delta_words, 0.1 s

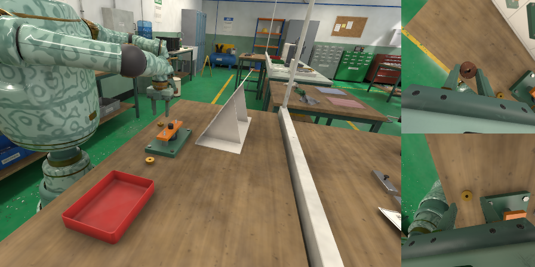R -165 356 882, 0 100 0, 98 0 -20, 51. L -127 281 1075, 33 94 9, 28 0 -96, 35. Base. Camera 425, 3 46 89, 100 -6 0

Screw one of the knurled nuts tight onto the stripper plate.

R left 1 down 6 away 2 tipaway 0 L up 1 near 1 tipaway 0 close 10 B500500500
